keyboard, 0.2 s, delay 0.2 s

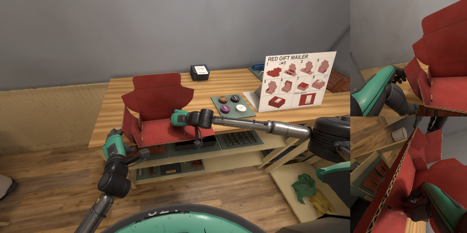R 21 528 430, 5 79 61, -100 -1 10, 0, tips 14 38 124, 21 50 124, 5 49 124, -12 48 120, -27 49 109. L -199 472 284, 4 79 61, 59 47 -65, 67, tips 15 -5 124, 23 -85 126, 4 -89 125, -13 -90 122, -27 -91 108. Base. Head -9 47. Camera 546, 0 75 67, 100 0 0

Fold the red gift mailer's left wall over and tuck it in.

L> a17 f4 s2 k1 e7 l4 x1 index -1 -2 -1
